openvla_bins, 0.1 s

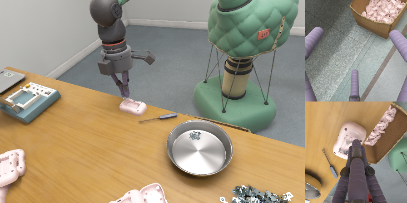R -87 -28 592, 11 80 60, -50 -48 72, 2. L 732 -183 509, -64 72 28, -47 -65 60, 102. Camera 1171, -14 -72 -68

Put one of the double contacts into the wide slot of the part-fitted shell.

128 128 128 128 128 128 0 128 128 128 128 128 128 255
